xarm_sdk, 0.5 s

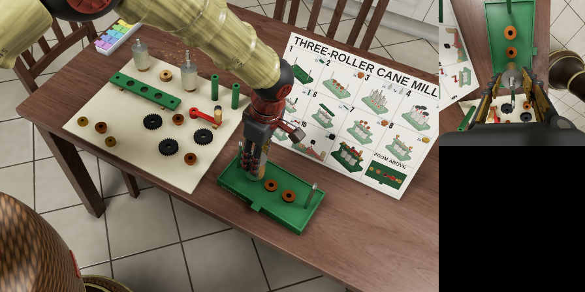R 677 45 108, 0 1 -100, -88 -47 0, 48. Camera 356 -373 898, 26 51 -82, 90 -44 1
arm.set_servo_cartesian([676.5, 45.4, 107.7, -179.9, 0.4, -61.7])
arm.set_gripper_position(311)

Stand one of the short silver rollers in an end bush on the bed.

arm.set_servo_cartesian([676.1, 45.9, 100.9, -179.9, 0.4, -61.6])
arm.set_gripper_position(267)
